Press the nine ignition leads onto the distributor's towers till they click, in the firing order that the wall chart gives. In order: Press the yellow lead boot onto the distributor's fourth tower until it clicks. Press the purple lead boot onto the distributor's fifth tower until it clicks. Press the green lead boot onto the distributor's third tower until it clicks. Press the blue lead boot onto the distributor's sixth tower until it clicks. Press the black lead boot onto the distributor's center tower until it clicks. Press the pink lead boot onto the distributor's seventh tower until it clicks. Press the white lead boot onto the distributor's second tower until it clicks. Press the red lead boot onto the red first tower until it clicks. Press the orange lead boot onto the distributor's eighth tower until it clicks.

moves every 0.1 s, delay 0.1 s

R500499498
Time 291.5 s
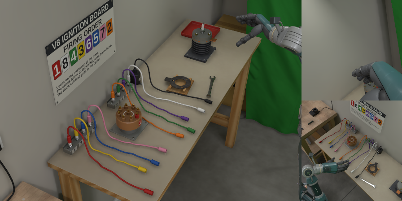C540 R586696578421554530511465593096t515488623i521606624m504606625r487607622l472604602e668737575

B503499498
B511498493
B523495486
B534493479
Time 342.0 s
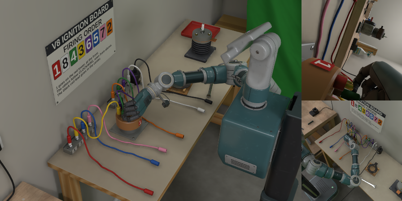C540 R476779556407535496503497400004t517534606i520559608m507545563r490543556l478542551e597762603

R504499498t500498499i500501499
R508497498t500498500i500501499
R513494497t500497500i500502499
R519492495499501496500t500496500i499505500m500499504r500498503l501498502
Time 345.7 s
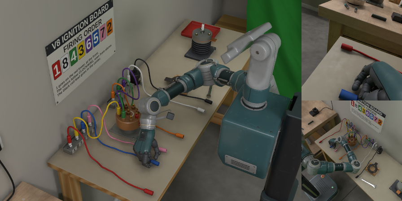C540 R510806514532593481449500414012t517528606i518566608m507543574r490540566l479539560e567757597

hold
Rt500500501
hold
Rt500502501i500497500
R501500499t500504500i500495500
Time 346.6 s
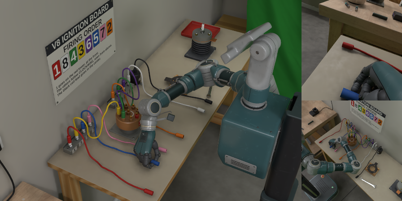C540 R510807514532593481449500414005t518532606i518560608m507543574r490540566l479539560e567757597

Rt501504498i501495497m500500499r500500499l500501499
Rt501511494i502490493m500500497r500500497l500500497
Rt502516492i503486491l501500497
Rm500500497r500500497l501500497
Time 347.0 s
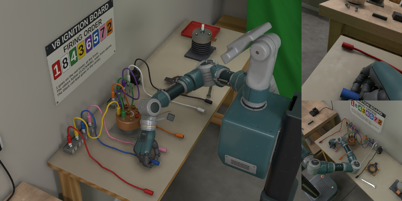C540 R510807514532593481449500414002t518534605i518558606m507543571r490540564l479539557e567757597

Rt502515493i503485493m500500497r500500497l501501497
Rm500500497r500500497
Rt501515492i503485492m500500497r500500497l500500498
Rm500500497r500500497l500500498
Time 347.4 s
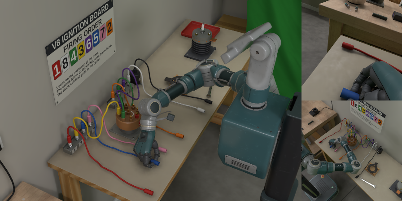C540 R510807514532593481449500414002t518534606i518558608m507543568r491540560l479540554e567757597

hold
Rm500500497r499501498l500501498
hold
R501498499
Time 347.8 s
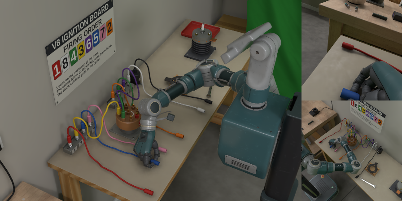C540 R510807514532593481449500414002t518534606i519558608m507543564r490541557l479541552e567757597

R500492500501500501500t502515492m500501499r500501499l500501499
R500485502501499503500
R499478507502497509500
R499473513503495515500m500501499r500502499
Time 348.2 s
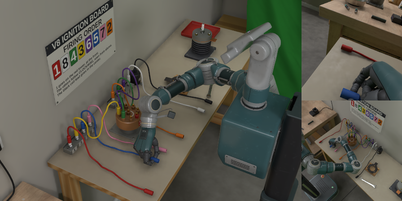C540 R509801516527595482450498413002t518534606i519558608m507544563r490541556l478541551e568755599

R497471520504494520500
R496472526505493523500e525482516
R494474530505492525500
R493476532505491526500
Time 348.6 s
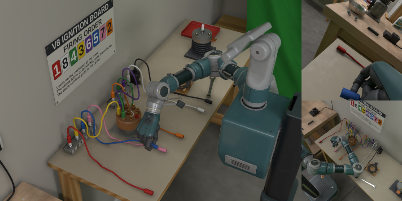C540 R506790527497599490461490409003t518534606i519558608m507545562r490543556l478542551e578748605

R493480533505492526500
R493482533505492526500
R492483534506492526500
R490484534506492526500
